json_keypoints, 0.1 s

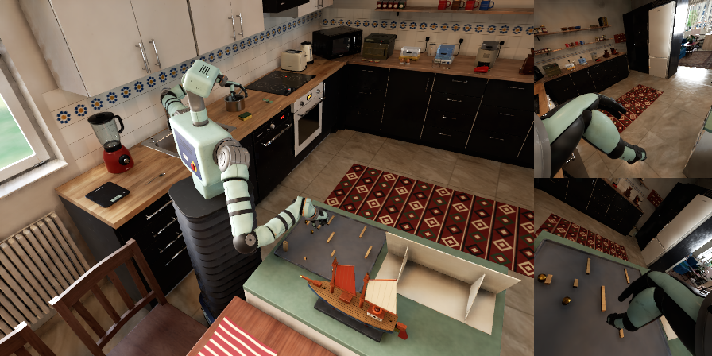R 294 -405 133, 3 12 -99, 96 -27 -1, 15, tips 12 20 105, 13 58 105, 5 37 62. L 401 402 479, 0 -57 -82, -100 0 0, 62, tips 13 -2 105, 20 -77 106, 5 -77 106. Base. Camera -430 -1172 1164, 42 69 -58, 82 -56 -7
{"right": {"points": [290.5, -419.1, 252.1, 277.0, -399.8, 133.1, 310.8, -409.2, 132.9], "thumb": [12.5, 19.7, 104.8], "index": [12.8, 58.1, 105.2], "middle": [5.1, 36.6, 62.4]}, "left": {"points": [400.9, 470.4, 577.3, 360.1, 402.1, 478.6, 442.3, 401.8, 478.9], "thumb": [12.9, -2.0, 104.6], "index": [19.6, -76.9, 105.7], "middle": [5.1, -76.8, 105.5]}, "base": [0.0, 0.0, 0.000]}

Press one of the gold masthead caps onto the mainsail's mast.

{"right": {"points": [296.6, -388.4, 223.9, 286.8, -363.0, 105.7, 319.5, -374.7, 105.6], "thumb": [12.3, 19.6, 104.9], "index": [12.7, 58.4, 105.2], "middle": [5.0, 37.3, 62.2]}, "left": {"points": [401.2, 471.0, 577.2, 360.2, 402.6, 478.5, 442.7, 402.3, 478.9], "thumb": [13.0, -1.5, 105.0], "index": [19.5, -77.0, 105.7], "middle": [5.0, -76.9, 105.5]}}
